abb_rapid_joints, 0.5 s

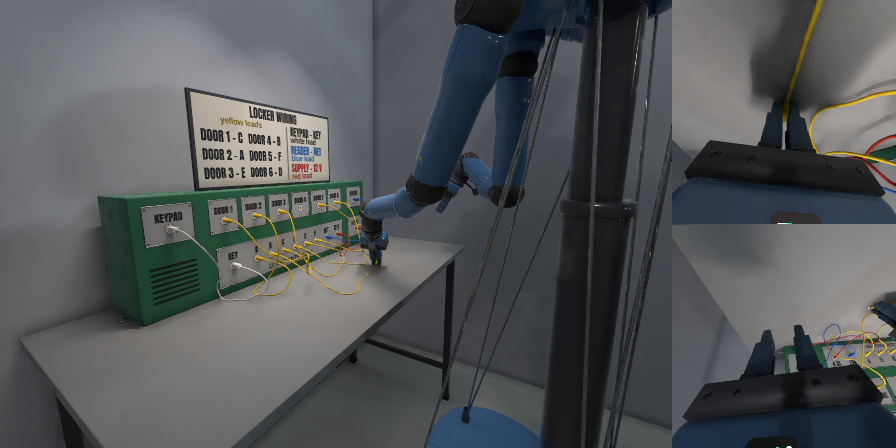R joints 56 -6 122 26 -102 -56, 350 -450 988, 47 7 -88, -14 99 0, 29. L joints -34 21 59 17 -63 -48, 489 -130 817, 9 -38 -92, 97 24 0, 11. Torso joints 780. Base. Camera -45 880 1157, 57 -80 -17, -82 -58 -2
T_ROB_R: MoveAbsJ [56.2,-6.2,122.1,25.7,-101.7,-56.1], vmax, fine, tool0;
T_ROB_R: g_MoveTo 29.2;
T_ROB_L: MoveAbsJ [-33.8,20.7,58.6,17.4,-62.9,-48.2], vmax, fine, tool0;
T_ROB_L: g_MoveTo 11.3;
Set_torso [779.6];
Set_base [0.0,0.0,0.0];

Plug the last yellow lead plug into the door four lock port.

T_ROB_R: MoveAbsJ [56.2,-6.2,122.2,25.7,-101.7,-56.1], vmax, fine, tool0;
T_ROB_L: MoveAbsJ [-33.9,19.9,65.0,16.6,-68.1,-46.3], vmax, fine, tool0;
T_ROB_L: g_MoveTo 0.3;
Set_base [0.1,0.0,0.0];
